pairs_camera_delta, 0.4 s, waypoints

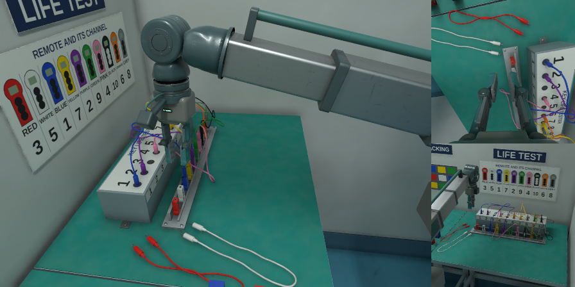R -77 24 591, 1 87 49, -96 -13 26, 20. Base. Camera 538, -4 -85 -53

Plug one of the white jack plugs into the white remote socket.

position x=+52 y=+36 z=+10 rotation rx=-20.0 ry=+24.7 rz=+32.6 | base forward=+0 left=+0 turn_left=+0.0
